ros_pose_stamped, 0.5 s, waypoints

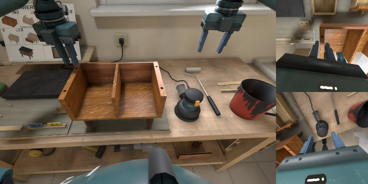R 599 -194 314, 0 0 -100, 1 -100 0, 60. L 461 293 304, 1 0 -100, -4 -100 0, 22. Base. Head 8 45. Camera 110 11 541, 70 10 -71, 14 -99 0
right_pose: {position: {x: 0.5992, y: -0.1939, z: 0.3136}, orientation: {x: -1.000, y: -0.005, z: 0.001, w: 0.001}}
right_gripper: {position: 0.0599}
left_pose: {position: {x: 0.4613, y: 0.2933, z: 0.3037}, orientation: {x: 1.000, y: -0.021, z: 0.004, w: 0.001}}
left_gripper: {position: 0.0219}
base: {forward: 0.0000, left: 0.0000, turn_left: 0.000}
head: {pan: 0.138, tilt: 0.787}

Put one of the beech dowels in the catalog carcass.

right_pose: {position: {x: 0.5992, y: -0.1938, z: 0.3135}, orientation: {x: -1.000, y: -0.005, z: 0.001, w: 0.000}}
left_pose: {position: {x: 0.4418, y: 0.3864, z: 0.2660}, orientation: {x: 0.999, y: -0.042, z: 0.001, w: 0.000}}
head: {pan: 0.141, tilt: 0.787}
